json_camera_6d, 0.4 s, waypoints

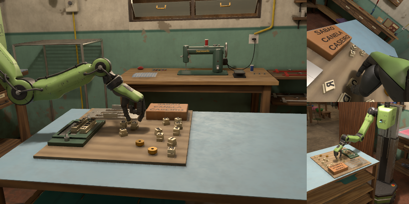R -70 60 1096, 3 96 29, 99 1 -15, 14, tips 15 26 124, 15 67 125, 6 43 75, -10 41 66. Base. Camera 407, -3 -96 -27
{"arm": {"position": [-0.070, 0.060, 1.096], "rotation": [0.145, -0.289, 0.946, 0.989, 0.013, -0.147], "gripper": 0.014, "thumb": [0.015, 0.026, 0.124], "index": [0.015, 0.067, 0.125], "middle": [0.006, 0.043, 0.075], "ring": [-0.010, 0.041, 0.066]}, "base": [0.000, 0.000, 0.000]}

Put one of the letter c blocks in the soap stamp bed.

{"arm": {"position": [-0.070, 0.075, 1.100], "rotation": [0.118, -0.277, 0.954, 0.993, 0.005, -0.122], "gripper": 0.015, "thumb": [0.015, 0.026, 0.124], "index": [0.015, 0.068, 0.125], "middle": [0.006, 0.043, 0.074], "ring": [-0.010, 0.041, 0.065]}, "base": [0.000, 0.000, 0.000]}
